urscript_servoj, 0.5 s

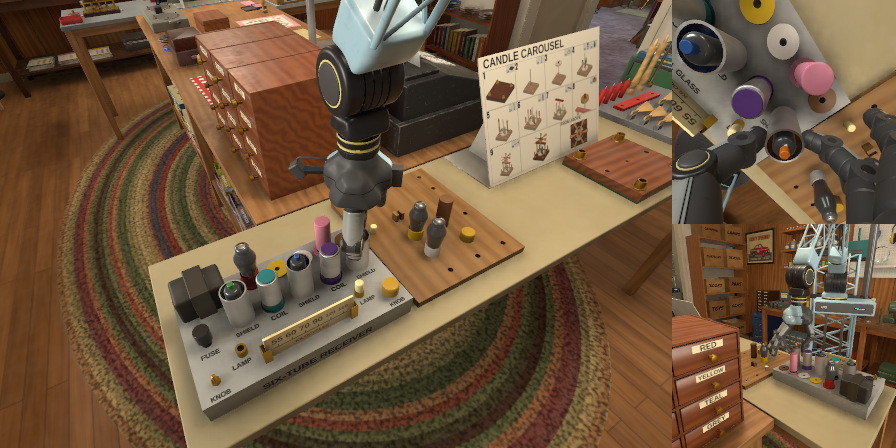R joints 2 34 -14 115 14 32 40, 637 -138 116, 1 -1 -100, 42 -91 2, 35, tips 0 -30 175, 30 94 176, 0 28 177, -30 105 172. Torso joints 506. Camera 398 239 560, 44 -59 -68, -82 -58 -3
servoj([0.0277, 0.5888, -0.2491, 2.0076, 0.2418, 0.5572, 0.6965])
rq_move(197)
set_thumb([0.000, -0.030, 0.175])
set_index([0.030, 0.094, 0.176])
set_middle([0.000, 0.028, 0.177])
set_ring([-0.030, 0.105, 0.172])
set_torso([0.506])

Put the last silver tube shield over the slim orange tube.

servoj([0.0304, 0.5954, -0.2465, 2.0065, 0.2444, 0.5515, 0.6937])
rq_move(219)
set_thumb([0.000, -0.028, 0.175])
set_middle([0.000, 0.025, 0.177])
set_ring([-0.030, 0.107, 0.172])
